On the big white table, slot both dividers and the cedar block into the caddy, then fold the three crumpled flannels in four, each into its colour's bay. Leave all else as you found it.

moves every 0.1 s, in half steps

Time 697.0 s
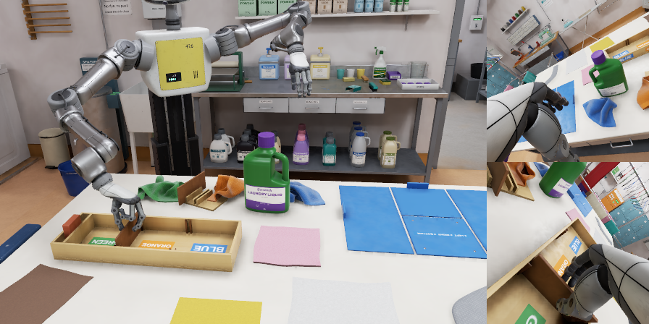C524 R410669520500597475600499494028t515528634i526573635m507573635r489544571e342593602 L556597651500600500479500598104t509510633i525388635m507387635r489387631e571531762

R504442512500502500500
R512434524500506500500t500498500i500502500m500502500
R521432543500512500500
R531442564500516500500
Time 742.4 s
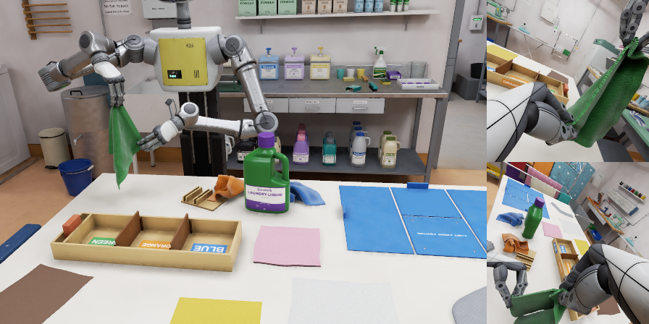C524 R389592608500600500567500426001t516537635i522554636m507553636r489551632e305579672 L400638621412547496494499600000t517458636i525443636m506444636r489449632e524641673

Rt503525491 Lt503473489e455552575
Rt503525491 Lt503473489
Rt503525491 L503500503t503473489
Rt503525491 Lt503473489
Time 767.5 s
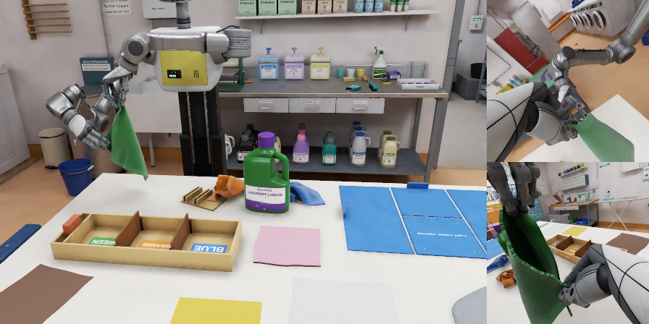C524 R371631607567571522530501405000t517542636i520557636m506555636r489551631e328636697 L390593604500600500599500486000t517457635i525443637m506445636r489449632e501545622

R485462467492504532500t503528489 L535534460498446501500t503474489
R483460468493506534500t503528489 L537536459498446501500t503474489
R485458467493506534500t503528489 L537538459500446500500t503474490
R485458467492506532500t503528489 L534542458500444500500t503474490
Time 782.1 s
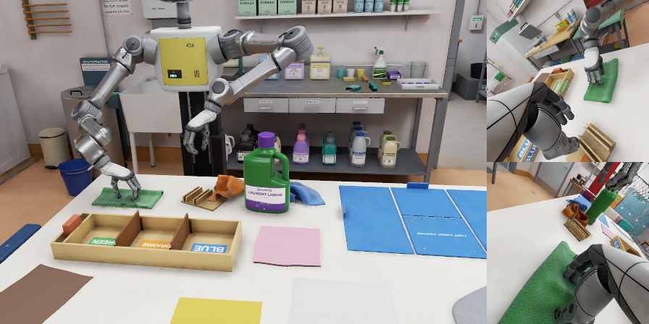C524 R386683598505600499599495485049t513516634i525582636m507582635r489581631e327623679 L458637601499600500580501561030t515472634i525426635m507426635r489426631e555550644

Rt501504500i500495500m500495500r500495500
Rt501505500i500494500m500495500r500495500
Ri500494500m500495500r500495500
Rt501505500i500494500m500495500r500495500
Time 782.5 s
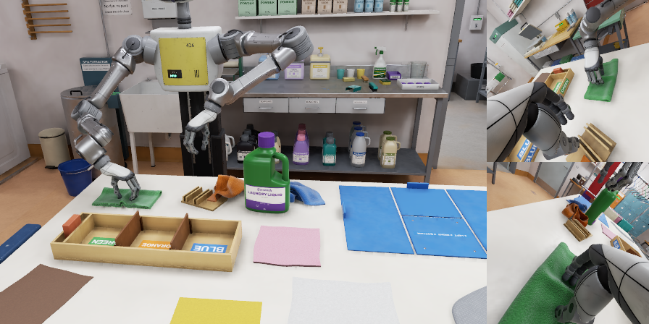C524 R386683598505600499599495485041t513518634i525576636m507576635r489575631e327623679 L458637601499600500580501561030t515472634i525426635m507426635r489426631e555550644

Rt501505500i500494500m500495500r500495500
Rt501505500i500494500m500495500r500495500
Rt501505500i500494500m500495500r500495500
Rt501506500i500494499m500495500r500495500
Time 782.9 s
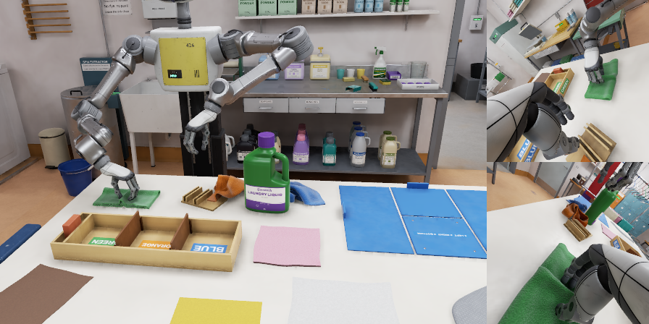C524 R386683598505600499599495485032t514521634i525569636m507570635r489569632e327623679 L458637601499600500580501561030t515472634i525426635m507426635r489426631e555550644

Ri500493499m500495500r500495500
Rt501506500i500494500m500495500r500495500
Rt501506500m500495500r500494500
Rt501506500i500495500m500495500r500494500
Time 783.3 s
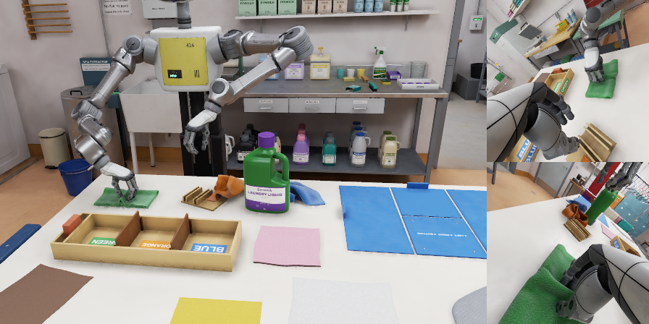C524 R386683598505600499599495485023t514525634i525563636m507565635r489564632e327623679 L458637601499600500580501561030t515472634i525426635m507426635r489426631e555550644

Rt501506500i500494500m500495500r500494500
Rt501507500i500494500m500495500r500494500
Rt501507500i500494500m500495500r500494500
Rt501508500i500493499m500495500r500494500
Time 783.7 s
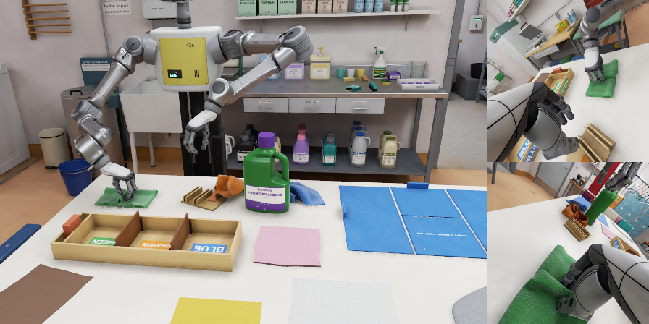C524 R386683598505600499599495485014t515528635i525557636m507559636r489556632e327623679 L458637601499600500580501561030t515472634i525426635m507426635r489426631e555550644

Rt501503499i500493498m500494499r500495499
Rm500494499
Rm500493499
Rt501510499i498497499m499498499
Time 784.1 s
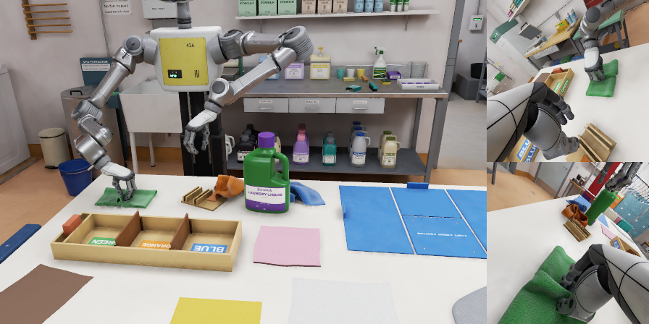C524 R386683598505600499599495485011t515527635i526554635m507555636r489552631e327623679 L459637601499600500580501561030t515472634i525426635m507426635r489426631e555550644

Rt502517497i497494498m499498498
Rt503524495i497491497m499496497
Rt503524494i497489496
Rt503523493m500494497
Rt503523493i497489495m500493497
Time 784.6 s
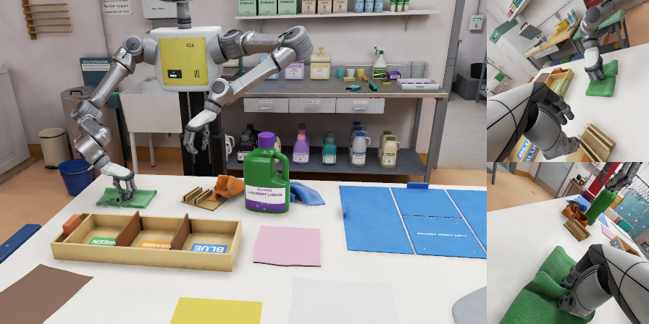C524 R386683598505600499599495485007t515531635i525553635m507556636r489552631e327623679 L458637601499600500580501561030t515472634i525426635m507426635r489426631e555550644

Rt503523493
Rt502522493m499493497
Rt502522493
R499502503t503524493i497487495
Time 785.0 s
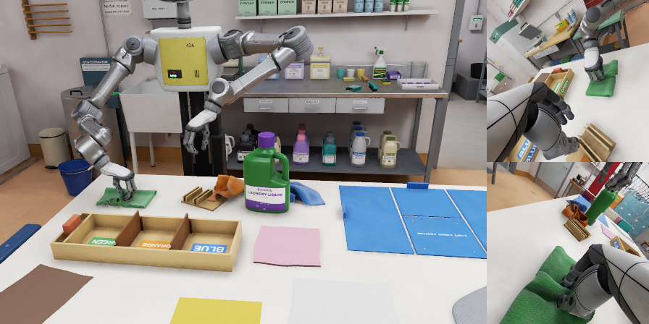C524 R386683598505600499599495485007t515532635i524554635m507556636r489552631e327623679 L458637601499600500580501561030t515472634i525426635m507426635r489426631e555550644

R499492503t503526492m499492497 L503496503
R501474502t503526491i497486494m499492496 L505492502500498500500
R501446502t503526491i498486494m499491496 L511488504500496500500
R499420503t503527491i498486494 L518484505499494498500
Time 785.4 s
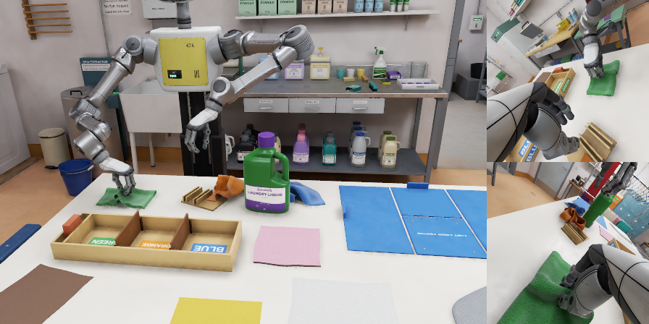C524 R386676597505600499599495485005t516532635i526553635m506556636r489552631e326622679 L460636601499600500578501562030t515472634i525426635m507426635r489426631e556549645

R497402503500502500500t503526491 L524478505499492498500
R495396504502506499500t503527492 L526474504500492500500
R492398501503514501500t503527491i494488495m500490496 L528474505500490500500
R488406499503522501500t503527491 L533472505500490500500
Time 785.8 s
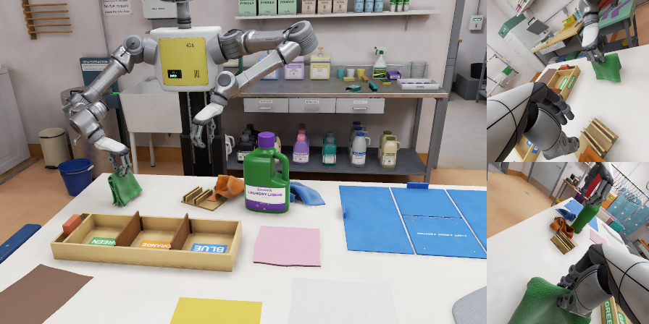C524 R385655597504600499597496478005t516533635i527552635m507556637r489552631e320615678 L466631602500600499574500567030t515472634i525426635m507426635r489426631e560546649

R483420497503528503500t503527491 L535470504500490500500
R481434497505532502500t503528491 L533470505500490500500
R479446496505536502500t503528491m498490495 L530472504500490500500
R476454495505538502500t503528491 L530472504502490499500
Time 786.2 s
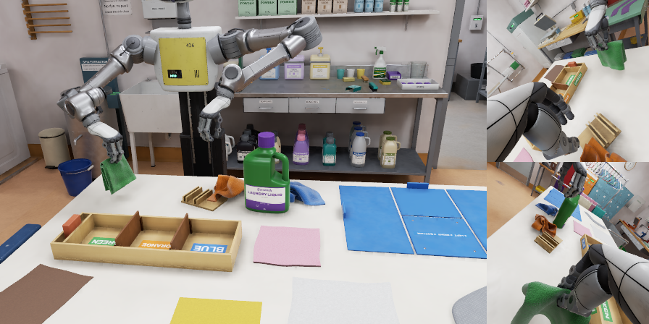C524 R381642596503600502589498455005t516533635i526552635m507556637r489552631e315610679 L473625602499600500569501572030t515472634i525426635m507426635r489426631e565542655

R474462496505538502500t503528491 L530472504502490499500
R474466496503538503500t503528491 L530472504500490500500
R470476496503538503500t503528491m499489495 L530474504499490498500
R467482495503538503500t503528491 L528474505499490498500
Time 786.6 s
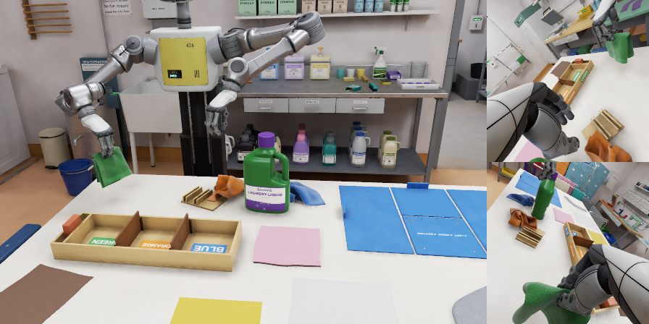C524 R376636595502600504576501435004t516533636i526552635m507555637r489552631e312609681 L478620602500600500564500577030t515472634i525426635m507426635r489426631e569538661

R464492494505536502500t503528491 L528474505500490500500
R464496492506536504500t503528490 L528474505500490500500
R462498493504538505500t503528490 L528474505500490500500
R462496493504538505500t503528490 L529474502500490500500
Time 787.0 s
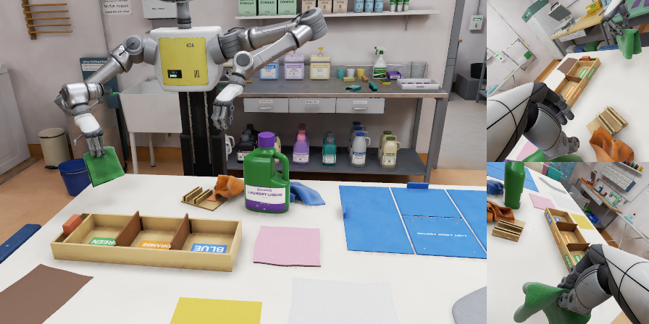C524 R367635593502600508554506416004t516533636i526552635m506555637r489552631e310609683 L485615603500600500558500581030t515472634i525426635m507426635r489426631e572535667

R460498494503538503500t503528490 L529472502500490500500
R459498492503538503500t503528490 L528472505500492500500
R459500492504538505500t503528490 L528474505499492498500
R462498493504538505500t503528490 L528474505499490498500
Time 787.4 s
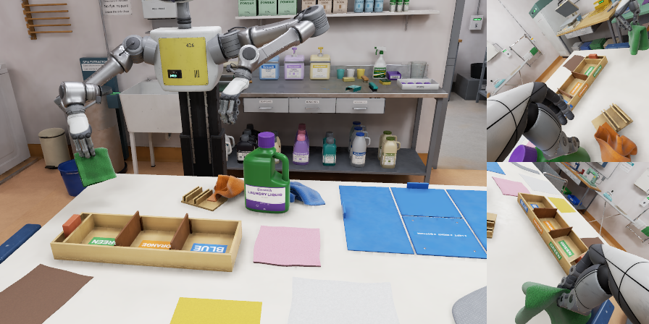C524 R359635591502599511529510405004t516533636i526552635m506555637r489552631e310609684 L491609603500600499553501585030t515472634i525426635m507426635r489426631e575533673

R462498493504538505500t503528490 L528474505500490500500
R462498493503538503500t503528490 L528474505500490500500
R459498492503538503500t503528490 L530474504502490499500
R460500494506538504500t503528490 L528474503500490500500
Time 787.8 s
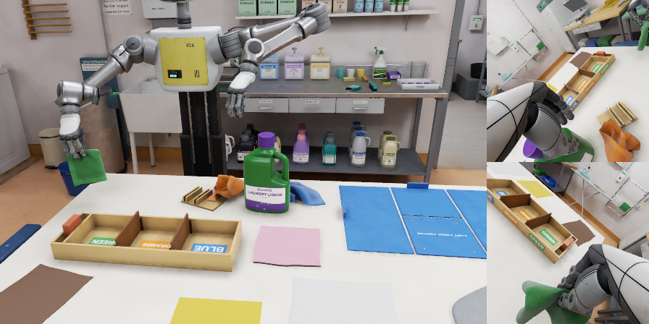C524 R351635590504599513502513401004t516533636i525552635m506555637r489552631e310609684 L498604603500600500546500589030t515472634i525426635m507426635r489426631e577531679

R460498494506538504500t503528490 L528474503500492500500
R462498493504538505500t503528490 L528474505500490500500
R462498493504536505500t503528490 L528474503500490500500
R466498493503532503500t503528490 L524476505499492498500
